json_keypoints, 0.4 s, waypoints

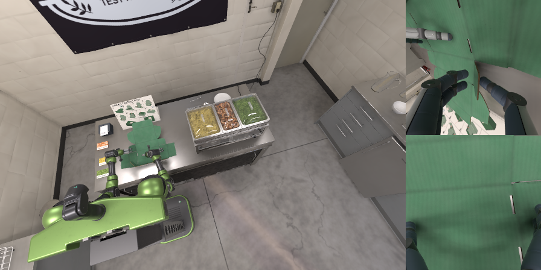R 610 -71 1, 47 -4 -88, -2 -100 3, 126, tips 0 -103 126, 12 102 129, -12 102 128. L 668 132 63, 31 -63 -72, 32 78 -54, 19, tips 0 19 146, 12 -17 146, -12 -18 147. Base. Camera -130 -469 1575, 44 -8 -89, -28 -96 -5
{"right": {"points": [553.3, -66.4, 106.3, 611.9, 2.0, -1.5, 608.6, -144.0, 3.0], "thumb": [0.0, -103.3, 126.4], "index": [11.5, 101.6, 129.1], "middle": [-11.5, 102.4, 128.4]}, "left": {"points": [631.3, 207.3, 148.9, 674.4, 147.2, 52.4, 661.9, 116.9, 73.6], "thumb": [0.0, 18.6, 145.6], "index": [11.5, -17.3, 146.1], "middle": [-11.5, -17.7, 146.5]}, "base": [0.0, 0.0, 0.000]}

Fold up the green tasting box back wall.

{"right": {"points": [549.3, -66.5, 86.4, 606.5, -0.7, -23.8, 603.8, -146.5, -15.4], "thumb": [0.0, -90.7, 136.3], "index": [11.5, 102.4, 128.3], "middle": [-11.5, 84.6, 140.2]}, "left": {"points": [652.7, 204.2, 149.0, 694.6, 142.3, 53.0, 682.4, 111.6, 75.9], "thumb": [0.0, 19.6, 145.6], "index": [11.5, -17.1, 146.0], "middle": [-11.5, -17.5, 146.6]}, "base": [-0.1, 0.0, 0.000]}
